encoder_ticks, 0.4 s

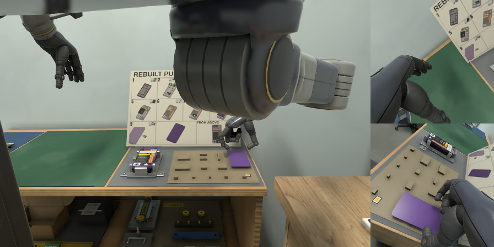R joints 40 79 -90 36 120 -93 -91, 541 -295 33, -19 1 -98, 1 100 1, 36, tips 15 12 111, 15 82 113, 7 44 75, -10 40 66, -21 39 60. L joints 52 99 -64 107 76 -91 53, 489 189 271, 0 0 -100, -100 0 0, 96, tips 15 12 123, 21 -106 124, 4 -106 125, -13 -107 122, -28 -104 102. Torso joints 580. Base. Camera -192 -174 362, 95 6 -31, 5 -100 -3
2500,2945,1029,2457,3412,985,1015,36,15,12,111,15,82,113,7,44,75,-10,40,66,-21,39,60,2644,3172,1320,3264,2908,1015,2655,96,15,12,123,21,-106,124,4,-106,125,-13,-107,122,-28,-104,102,580,0,0,2048

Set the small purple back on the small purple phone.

2507,2924,1027,2465,3399,1001,1008,36,15,12,111,15,82,112,7,44,75,-10,40,66,-22,40,60,2644,3172,1319,3264,2908,1015,2655,96,15,12,123,21,-106,124,4,-106,125,-13,-107,122,-28,-104,102,580,0,0,2048
